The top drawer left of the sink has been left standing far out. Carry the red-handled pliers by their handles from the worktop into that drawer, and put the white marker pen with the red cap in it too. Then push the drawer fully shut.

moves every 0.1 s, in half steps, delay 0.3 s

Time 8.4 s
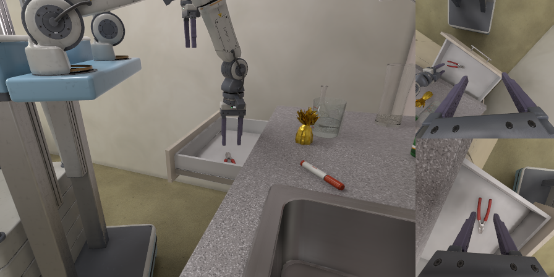C522 R513584443498600499400498492041e480458427 L476509512501600499465501594080e415410490

R567448376499486496500
R575458375499486496500
R579464374499486496500
R581470376499486496500
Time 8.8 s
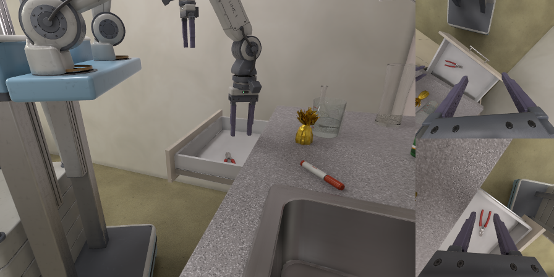C522 R520570426498600499401497485041e480448415 L475509513500600500463500593080e415410490

R584474377497488496500
R588478378497488496500
R590480380495488497500
R595484383496488499500
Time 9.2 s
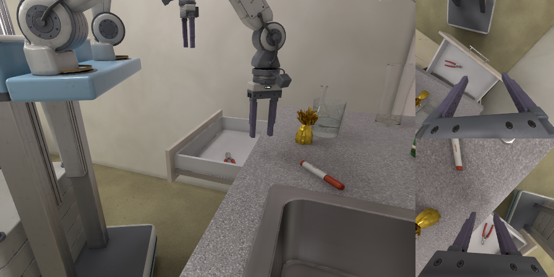C522 R532564407500600499403499477041e482447402 L475509513500600500463500593080e415410490

R592486388496488499500
R582490404498488498500
R567492423498490498500
R544496451
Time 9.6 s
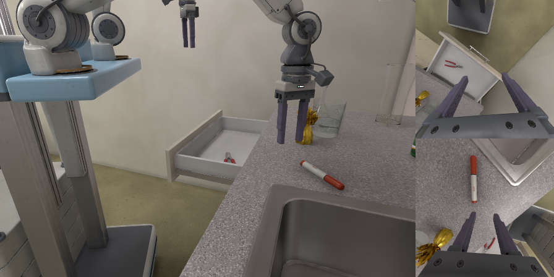C522 R546561388501600497404500471041e486454392 L475509513500600500463500593080e415410490

R524498473
hold
hold
hold
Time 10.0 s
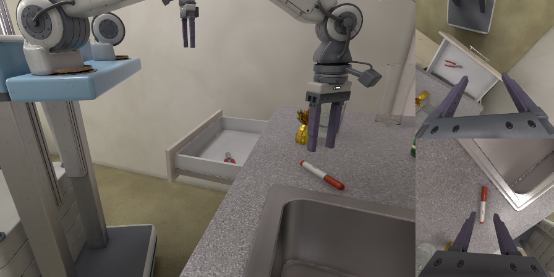C522 R558560375501600496406500465041e490465385 L475509513500600500463500593080e415410490

hold
R501520504500498500500
R501540506
R499566508502496502500
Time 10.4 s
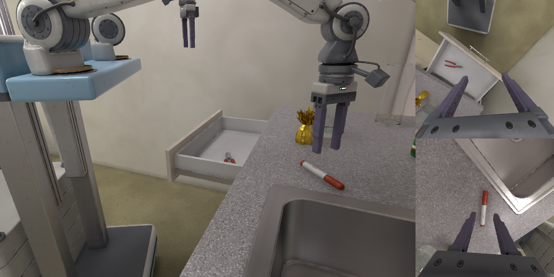C522 R559560373502600496406500465041e491466385 L475509513500600500463500593080e415410490

R499576506
R499576504
R502566502
R500546502
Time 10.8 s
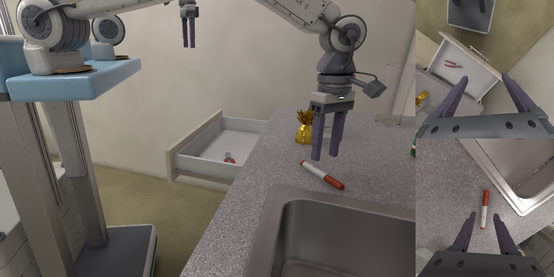C522 R559566374501600496407500464041e492469385 L475509513500600500463500593080e415410490

R500530500
hold
hold
hold
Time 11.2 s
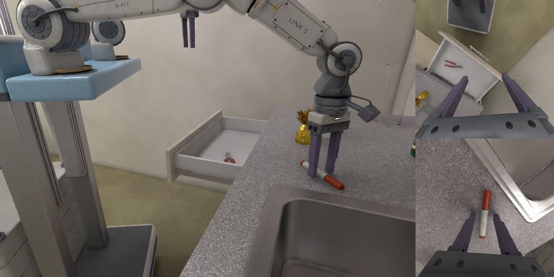C522 R559576375501600497407500463041e494477385 L475509513500600500463500593080e415410490

R500500500500500500460
hold
hold
hold
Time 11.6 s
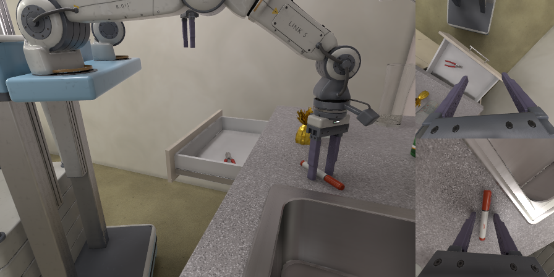C522 R559577375501600497407500463041e494478385 L475509513500600500463500593080e415410490

R500496500
R500476500
R500454500
R500438500
R500436500
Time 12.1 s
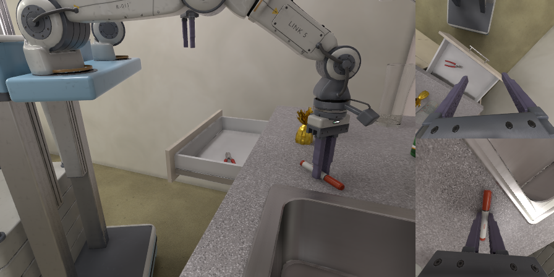C522 R559577375501600497407500463014e494479385 L475509513500600500463500593080e415410490

R500452500
hold
hold
hold
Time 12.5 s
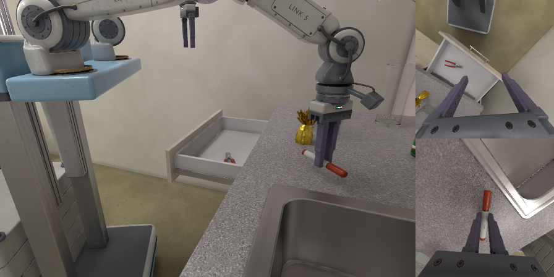C522 R559568375501600497407500463014e493473385 L475509513500600500463500593080e415410490

hold
hold
R486498525500492500500
R473498552500484500500
R454496585500474498500
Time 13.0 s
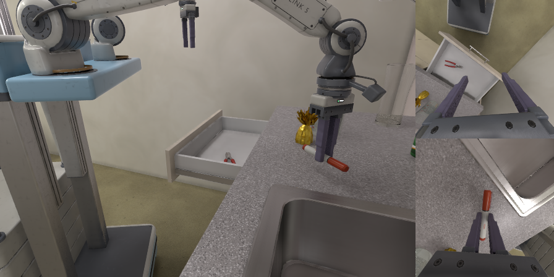C522 R559566375501600497407500463014e492471385 L475509513500600500463500593080e415410490

R444496606502466500500
R435496622502460500500
R432496628502458500500
R430496630502456500500
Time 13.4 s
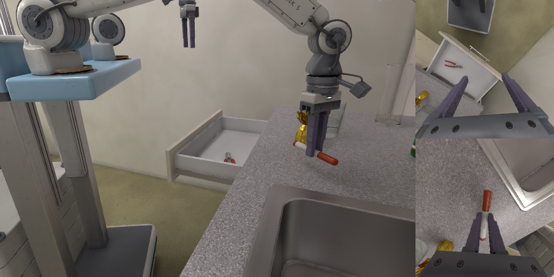C522 R555566383502600497410500455014e491466388 L475509513500600500463500593080e415410490

R430496632502454500500
R428496633502454500500
R428496633500452500500
R430498632500452500500
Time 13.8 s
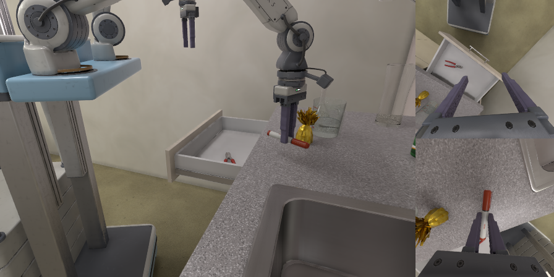C522 R544565403503600498423501436014e487455398 L475509513500600500463500593080e415410490

R432502632500452502500
R435512634501452504500
R437520633499454506500
R441530633499456508500
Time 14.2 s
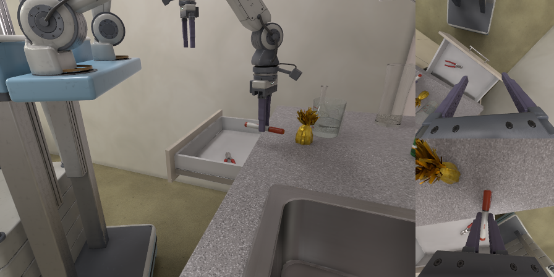C522 R533565424504600499442501419014e482449410 L475509513500600500463500593080e415410490

R447538632498458511500
R452548631496462513500
R456558628494464513500
R460566625494466511500
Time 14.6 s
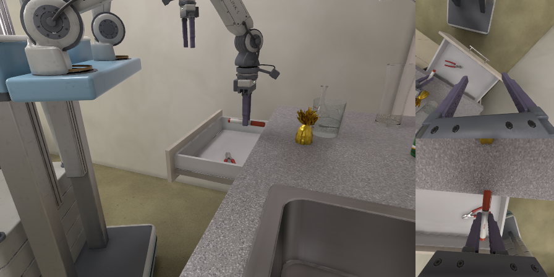C522 R524568444501600499464499407014e478450423 L475509513500600500463500593080e415410490

R463572622496466509500
R467580620499464506500
R471584619500462502500
R472590615506460497500
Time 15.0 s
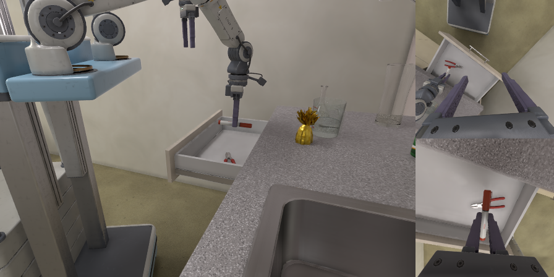C522 R517577464494600495483494402014e477461436 L475509513500600500463500593080e415410490

R475594610509458494500
R479598597513460492500
R484598582512464490500
R490592557511474492500
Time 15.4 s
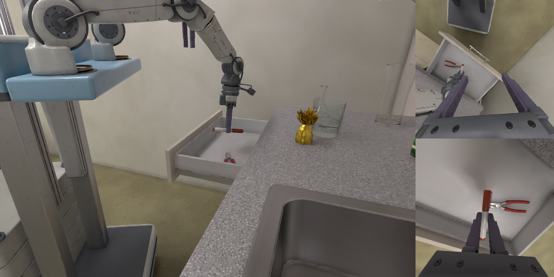C522 R512590483494600494504494400014e474478448 L475509513500600500463500593080e415410490

R494580534 L500500500
R497558515504494497500
R499536506502498498518
R500518502
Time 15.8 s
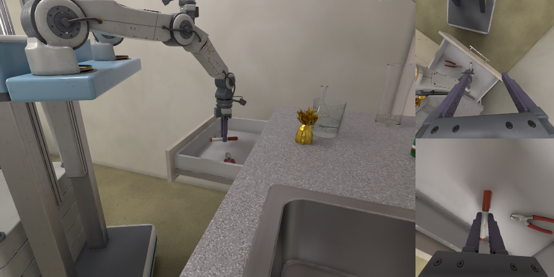C522 R510607496499600499523499403014e470498454 L475509513500600500463500593080e415410490

hold
hold
hold
hold
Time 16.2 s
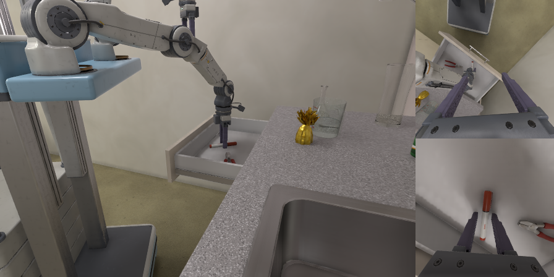C522 R509611496500600500524500403032e469503454 L475509513500600500463500593080e415410490

R500472498 L492528501498502502460
R497444492 L482558503499504504460
R487412472502502498500 L470594505497506505460
R474400446502504498500 L462616505497508505500
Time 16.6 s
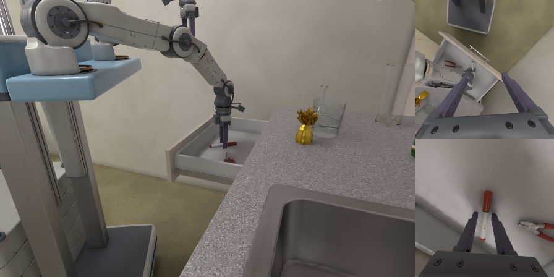C522 R509611496500600500524500403032e469503454 L475509513500600500463500593080e415410490

R460404416502506498500 L456632506495508505460
R450416393502510498540 L452640507495510507460
R443430376502512500540 L452644507495508507466
R440438369500514500530 L452646507497510507500
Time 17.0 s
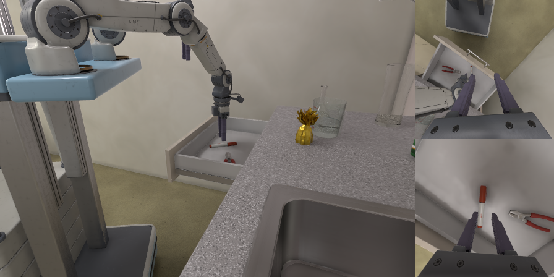C522 R507599492501600501523501403032e470487454 L471524514498600498467501594038e420411493

R439444363500514500500 L452646507497508505500
R441450362498516502500 L452646507497510505500
R442454360496518503500 L452646505497510505500
R445460362497522505500 L456648504497512505500
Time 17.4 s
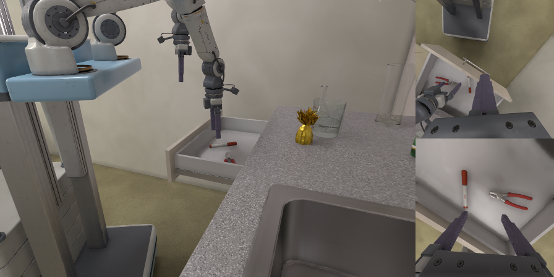C522 R499587474503600503517502401080e469463447 L464546515494600496471502596000e436416501

R451466377497522505500 L469648497500516500500
R461474397497518505500 L486648490503522495500
R476484433497512505500 L511638480510528486500
R485492464 L531626470515534479500
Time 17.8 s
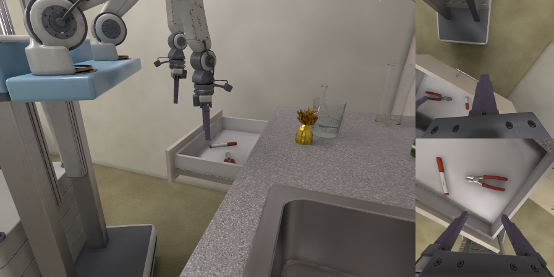C522 R491580452502600502507502400080e469449437 L457570516490599494477503597000e454431514

L550608464517536472500
L560594461515536471500
L553584468512528476500
L539578479507518482500
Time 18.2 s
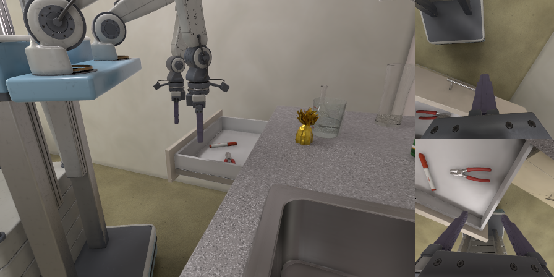C522 R487577441500600500500500400080e469443430 L458591513497600500492500600000e471453520

L520558488504510489500
hold
hold
hold
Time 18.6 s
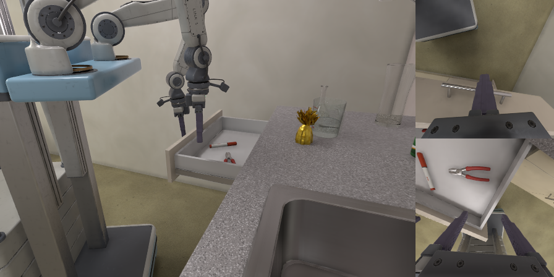C522 R486577441500600500500500400080e469443430 L466605508509599506506494600000e482470512

hold
hold
L517500493500504500500
L538500485500510500500
L564500474501516496500
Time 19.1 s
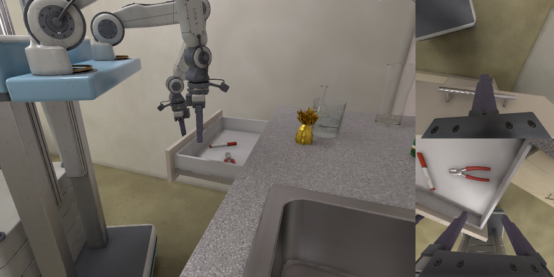C522 R486577441500600500500500400080e469443430 L467608508511599506507493599000e484476511

L583500467500520490500
L600502458501520482500
L619502452502520475500
L625502449501520473500
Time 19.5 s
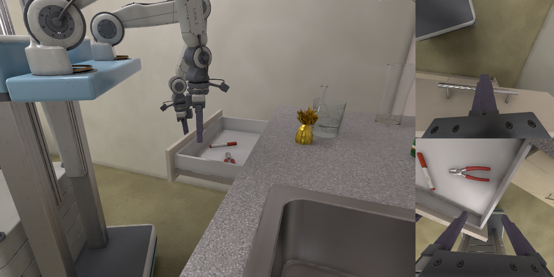C522 R487577441500600500500500400080e469443430 L471608506512599506511493599000e484474508

L625502449501518471500
L627502449501516471500
L627502449499514470500
L627502449499512470500
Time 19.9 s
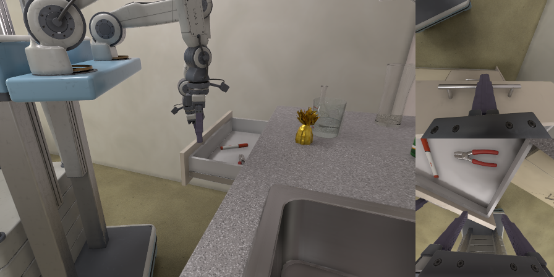C522 R486577441500600500500500400080e469443430 L488608499523597505521490597000e486474498

L625500449497512470500
L625500449497510470500
L625500449497510470500
L625500449497508472500
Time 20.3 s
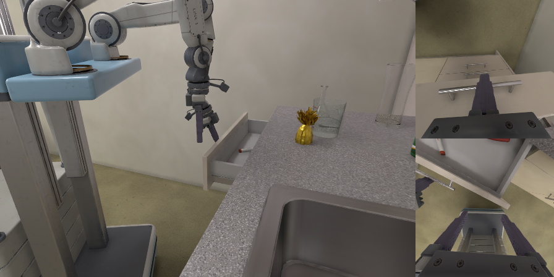C522 R486577441500600500500500400080e469443430 L507609491538592502527486595000e488476490

L623498449495508474500
L613498453496508478500
L600498458497506482500
L579498467498506488500
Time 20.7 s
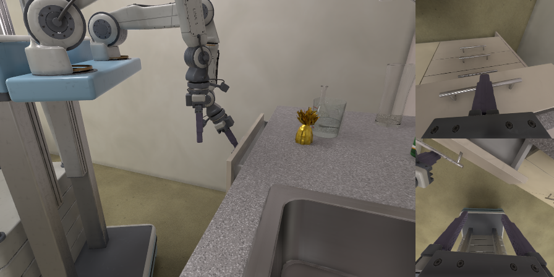C522 R486577441500600500500500400080e469443430 L527609483553585498530483594000e488481485

L560498475
L547498479
L538498483500502500500
L526498487
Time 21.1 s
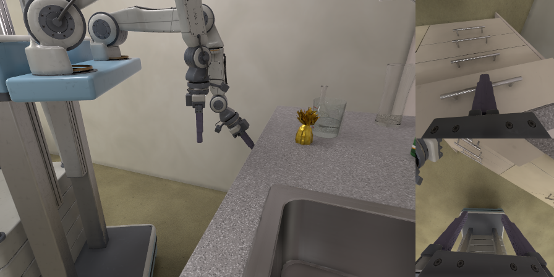C522 R486577441500600500500500400080e469443430 L544609477561579495531482593000e489487481

hold
hold
hold
hold
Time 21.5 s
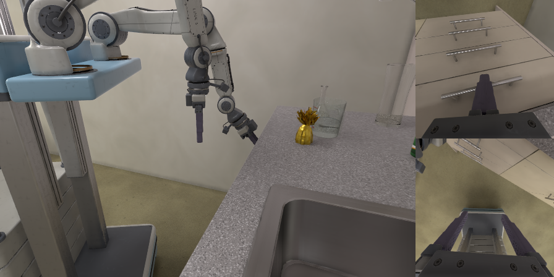C522 R486577441500600500500500400080e469443430 L550609474561579494532482593000e489489480

L487498506500500498500
L466498516500498498540
L434494530500496498540
L411490538500494500540
L400482542500492500540
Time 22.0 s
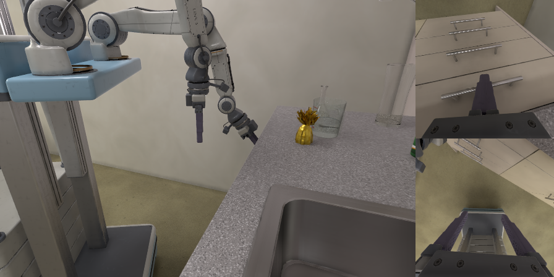C522 R487577441500600500500500400080e469443430 L550609474561579494533482593000e489489480

R500500500 L402476542500492500533
L413476538500492500500
L430480529500494500500
L455486518
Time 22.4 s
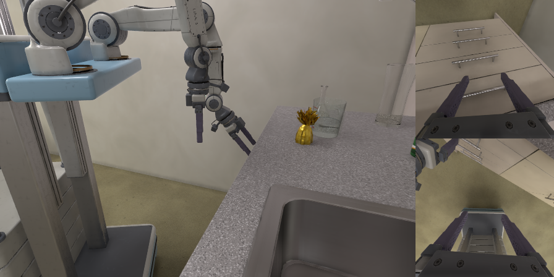C522 R486577441500600500500500400080e469443430 L537607479562578496529482594080e489485482

hold
L492496503
hold
hold
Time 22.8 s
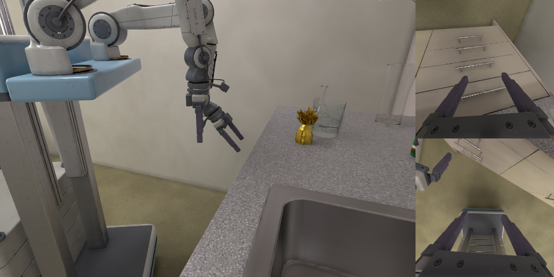C522 R487577441500600500500500400080e469443430 L526604484562578498526482595080e488481485

hold
hold
hold
hold
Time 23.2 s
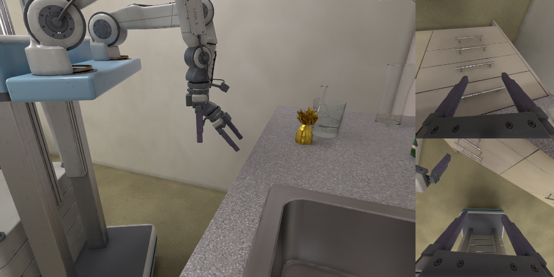C522 R487577441500600500500500400080e469443430 L526604484562578498526482595080e488480486

hold
hold
hold
hold
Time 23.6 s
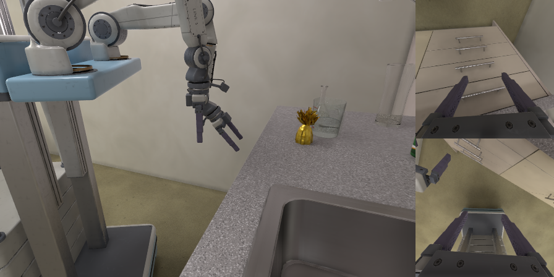C522 R487577441500600500500500400080e469443430 L526604484562578498526482595080e488480486

done
